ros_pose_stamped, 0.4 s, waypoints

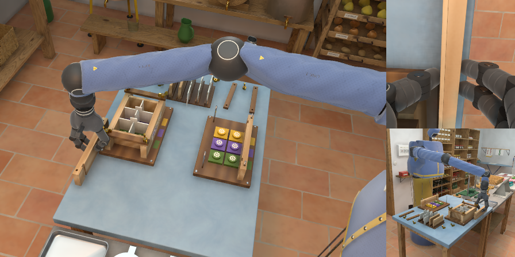R 1030 -11 43, 1 0 -100, 97 25 1, 19, tips 0 -22 177, 15 19 178, -15 19 179. Base. Camera 413 602 1108, 24 -62 -75, -89 -45 9
pose: {position: {x: 1.0301, y: -0.0113, z: 0.0434}, orientation: {x: 0.614, y: 0.789, z: 0.002, w: 0.002}}
gripper: {position: 0.0194}
thumb: {thumb_x: 0.0000, thumb_y: -0.0225, thumb_z: 0.1767}
index: {index_x: 0.0152, index_y: 0.0195, index_z: 0.1783}
middle: {middle_x: -0.0152, middle_y: 0.0192, middle_z: 0.1787}
base: {forward: 0.0000, left: 0.0000, turn_left: 0.000}

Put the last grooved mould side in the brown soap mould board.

pose: {position: {x: 1.0298, y: -0.0114, z: 0.0430}, orientation: {x: 0.614, y: 0.789, z: 0.002, w: 0.001}}
gripper: {position: 0.0020}
thumb: {thumb_x: 0.0000, thumb_y: -0.0071, thumb_z: 0.1707}
index: {index_x: 0.0152, index_y: 0.0075, index_z: 0.1734}
middle: {middle_x: -0.0152, middle_y: 0.0057, middle_z: 0.1735}
